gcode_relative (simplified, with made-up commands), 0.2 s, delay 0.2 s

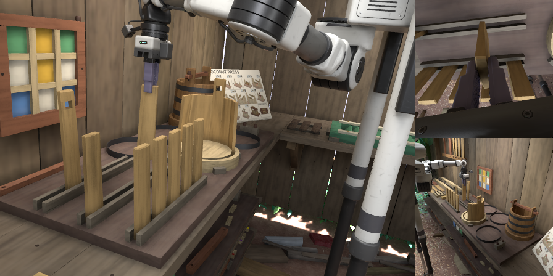R 672 123 292, 0 7 -100, 5 -100 -7, 12. Base. Camera 277 889 430, 28 -92 -29, -94 -32 10

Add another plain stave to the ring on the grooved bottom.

G91 G1 X-0.7 Y-45.6 Z-0.3 A-0.2 B-0.2 C-14.0 S0.1
